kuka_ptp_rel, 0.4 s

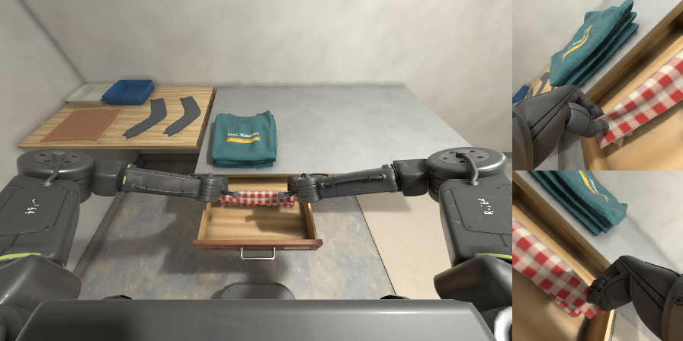R joints 80 40 -121 111 23 -58 100, 486 -140 803, 0 0 -100, 100 3 0, 1, tips 13 27 105, 18 40 105, 3 40 105, -11 40 103, -23 40 92. L joints 78 38 -118 110 24 -61 100, 487 126 804, 0 0 -100, -100 2 0, 0, tips 14 -30 105, 18 -43 106, 2 -40 106, -10 -38 102, -23 -40 92. Torso joints 738. Base. Head 0 52. Camera 130 0 1401, 61 0 -79, 0 -100 0

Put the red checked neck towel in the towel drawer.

R: PTP_REL {A1 -4.57, A2 0.18, A3 -1.50, A4 2.26, A5 -6.80, A6 -2.83, A7 4.62}
R: GRIP(0.0)
L: PTP_REL {A1 -4.62, A2 0.24, A3 -1.49, A4 1.99, A5 -6.63, A6 -2.42, A7 4.33}
